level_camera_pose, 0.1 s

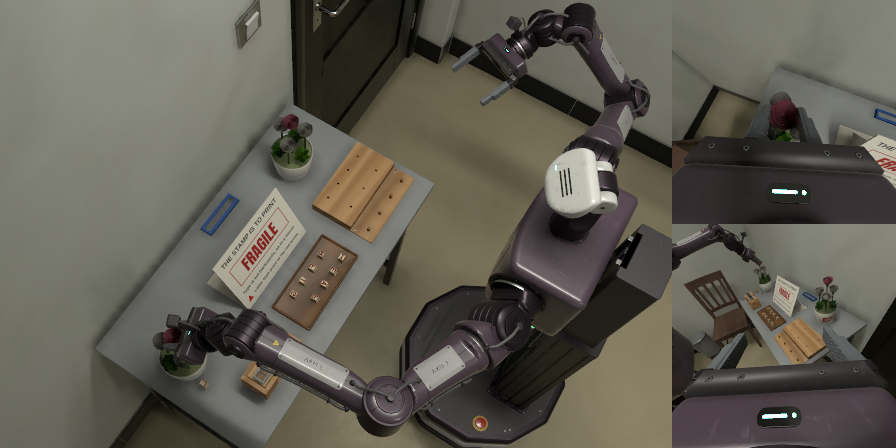R 366 1423 1014, -79 38 -48, -47 13 87, 110. L -297 1558 434, -63 75 18, 27 0 96, 37. Base. Camera 2565, 3 91 41, 100 -3 0
R591856504421538452453513587110 L426890359437575518527500596037 B500500500

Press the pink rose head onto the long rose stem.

R592856503421538452453513587110 L426889359437575518527500596025
